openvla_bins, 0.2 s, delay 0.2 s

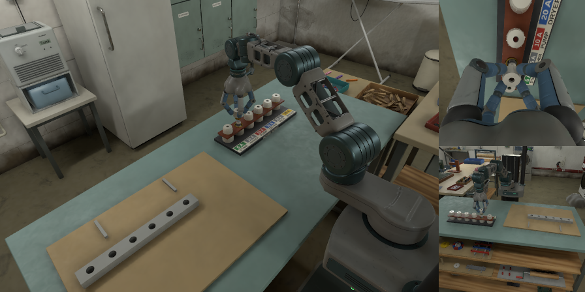R 77 -145 1183, 5 77 63, 12 63 -77, 34, tips 0 -26 157, 25 0 157, 0 27 157, -27 0 157. Base. Camera 771, -4 -77 -64

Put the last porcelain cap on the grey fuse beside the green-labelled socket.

129 137 136 127 126 126 29 128 128 128 128 128 128 128 128 128 128 128 128 128 128 128
